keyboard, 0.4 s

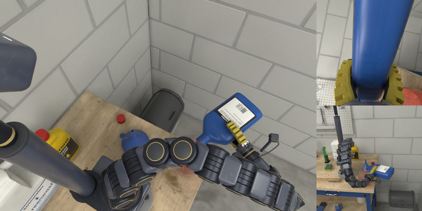R 229 637 281, -54 0 84, 8 100 6, 53. Camera 833, 0 86 51, 100 0 0

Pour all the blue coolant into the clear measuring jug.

> a1 r2 i1 l1 x10
